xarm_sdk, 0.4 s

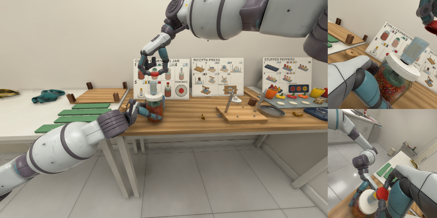R 753 192 244, 1 0 -100, -52 85 -1, 19, tips 24 31 133, 25 85 134, 9 56 78. L 737 201 46, 61 -64 -47, -72 -69 0, 89, tips 22 0 155, 30 -109 155, 6 -110 155. Camera 267 22 381, 82 21 -53, 25 -97 0
right.set_servo_cartesian([753.2, 192.2, 244.1, -179.6, 0.6, -148.6])
right.set_gripper_position(133)
right.move_thumb(24.3, 31.0, 133.2)
right.move_index(25.5, 84.5, 134.3)
right.move_middle(8.7, 55.6, 78.0)
left.set_servo_cartesian([737.3, 200.7, 46.0, -179.9, -62.0, -46.4])
left.set_gripper_position(637)
left.move_thumb(21.6, -0.2, 155.0)
left.move_index(29.7, -109.3, 155.3)
left.move_middle(5.9, -110.3, 154.7)

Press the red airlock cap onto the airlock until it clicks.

right.set_servo_cartesian([746.2, 194.6, 233.1, -179.7, 0.2, -146.1])
right.set_gripper_position(28)
right.move_thumb(26.3, 44.0, 129.2)
right.move_index(27.5, 72.5, 130.3)
right.move_middle(8.7, 56.6, 77.0)
left.set_servo_cartesian([737.8, 200.5, 45.8, -180.2, -62.0, -46.3])
left.set_gripper_position(533)
left.move_thumb(22.8, -31.1, 156.0)
left.move_index(29.0, -86.3, 154.3)
left.move_middle(6.2, -99.1, 153.8)
